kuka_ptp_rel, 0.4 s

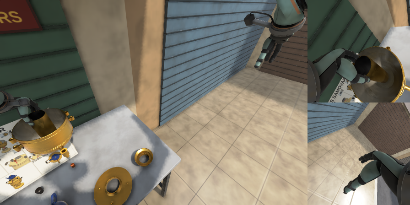R joints 123 84 -97 86 -142 120 -141, 522 -440 533, 1 0 -100, 50 -87 0, 81, tips 13 -10 103, 18 89 104, 3 90 105. L joints 41 83 -21 109 91 -95 80, 508 405 350, 0 0 -100, -95 -30 0, 50, tips 13 -7 105, 20 -72 105, 5 -68 105. Torso joints 274. Base. Camera 136 -9 692, 77 -9 -63, -10 -99 1

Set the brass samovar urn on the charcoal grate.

R: PTP_REL {A1 -0.22, A2 -0.18, A3 0.04, A4 -0.36, A5 0.12, A6 -0.24, A7 -0.02}
L: PTP_REL {A1 0.32, A2 -0.30, A3 -0.23, A4 -0.22, A5 -0.07, A6 -0.24, A7 0.02}
L: GRIP(35.4)
SET_base({forward -67.1, left 93.6, turn_left -0.20})
